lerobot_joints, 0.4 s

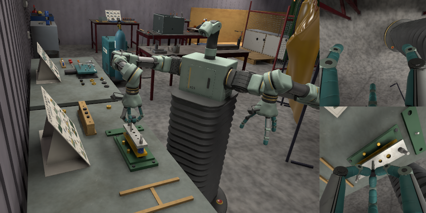R joints 100 27 -94 89 -117 111 29, 535 -129 183, 0 -1 -100, -100 7 0, 9, tips 0 -13 132, 12 7 132, -10 6 132. L joints 122 86 -98 132 -122 135 -92, 290 403 228, 0 0 -100, 0 -100 0, 142, tips 0 82 147, 71 -41 147, -71 -41 147. Torso joints 380. Base. Camera 1349 572 753, -76 -51 -41, -58 81 7
{"right_j1.pos": 100.3, "right_j2.pos": 27.4, "right_j3.pos": -94.1, "right_j4.pos": 89.2, "right_j5.pos": -117.4, "right_j6.pos": 111.3, "right_j7.pos": 29.1, "right_grip.pos": 7, "right_thumb_x.pos": 0.0, "right_thumb_y.pos": -12.7, "right_thumb_z.pos": 131.9, "right_index_x.pos": 12.1, "right_index_y.pos": 7.0, "right_index_z.pos": 132.3, "right_middle_x.pos": -9.8, "right_middle_y.pos": 5.9, "right_middle_z.pos": 131.8, "left_j1.pos": 122.4, "left_j2.pos": 86.4, "left_j3.pos": -98.2, "left_j4.pos": 131.8, "left_j5.pos": -122.3, "left_j6.pos": 134.8, "left_j7.pos": -92.2, "left_grip.pos": 100, "left_thumb_x.pos": 0.0, "left_thumb_y.pos": 82.0, "left_thumb_z.pos": 146.6, "left_index_x.pos": 71.1, "left_index_y.pos": -41.0, "left_index_z.pos": 146.5, "left_middle_x.pos": -71.1, "left_middle_y.pos": -41.0, "left_middle_z.pos": 146.5, "t1.pos": 380.1, "forward.pos": 0.0, "left.pos": 0.0, "turn_left.pos": 0.0}

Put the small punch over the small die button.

{"right_j1.pos": 98.4, "right_j2.pos": 22.2, "right_j3.pos": -93.5, "right_j4.pos": 87.8, "right_j5.pos": -117.7, "right_j6.pos": 109.4, "right_j7.pos": 30.4, "right_grip.pos": 0, "right_thumb_x.pos": 0.0, "right_thumb_y.pos": -9.4, "right_thumb_z.pos": 129.8, "right_index_x.pos": 6.8, "right_index_y.pos": 3.2, "right_index_z.pos": 128.9, "right_middle_x.pos": -5.9, "right_middle_y.pos": 4.3, "right_middle_z.pos": 129.5, "left_j1.pos": 122.5, "left_j2.pos": 86.3, "left_j3.pos": -98.2, "left_j4.pos": 131.9, "left_j5.pos": -122.1, "left_j6.pos": 134.7, "left_j7.pos": -92.0, "left_grip.pos": 100, "left_thumb_x.pos": 0.0, "left_thumb_y.pos": 82.0, "left_thumb_z.pos": 146.6, "left_index_x.pos": 71.1, "left_index_y.pos": -41.0, "left_index_z.pos": 146.5, "left_middle_x.pos": -71.1, "left_middle_y.pos": -41.0, "left_middle_z.pos": 146.5, "t1.pos": 380.1, "forward.pos": 0.0, "left.pos": 0.0, "turn_left.pos": 0.0}
